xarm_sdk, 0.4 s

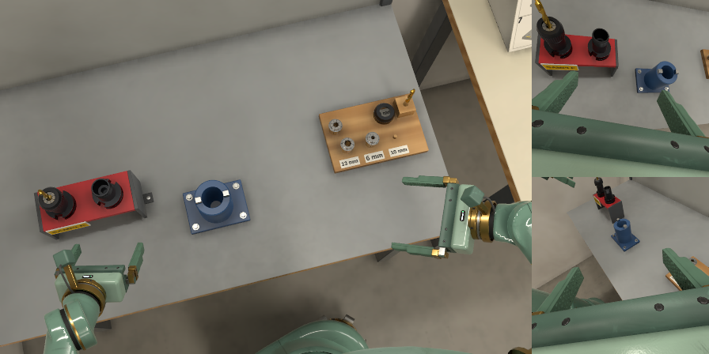R 277 -297 1155, 59 65 -48, 75 -67 2, 110. L 497 201 1094, 58 -39 -72, -49 -87 8, 110. Camera 204 16 2240, 23 -12 -97, -50 -87 -1
right.set_servo_cartesian([277.4, -297.0, 1154.9, 177.9, -61.2, 50.0])
right.set_gripper_position(850)
left.set_servo_cartesian([496.8, 201.2, 1093.8, 174.0, -43.7, -25.0])
left.set_gripper_position(850)

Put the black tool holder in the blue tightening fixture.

right.set_servo_cartesian([277.3, -297.0, 1154.9, 177.9, -61.2, 50.1])
left.set_servo_cartesian([496.8, 206.2, 1090.7, 179.6, -42.8, -31.5])
